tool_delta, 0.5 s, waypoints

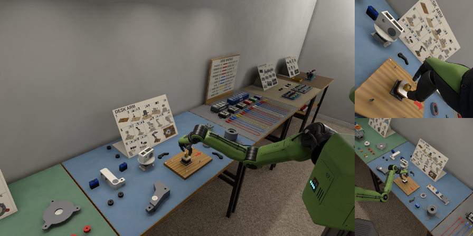R 96 734 996, 20 96 19, -69 0 72, 18, tips 15 24 124, 15 70 125, 6 43 74, -10 40 66. Base. Camera 826, 3 46 89, 100 -6 0

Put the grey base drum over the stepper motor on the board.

R498501497500500501499t500500500i500500500m500500500r500500499 B500500500
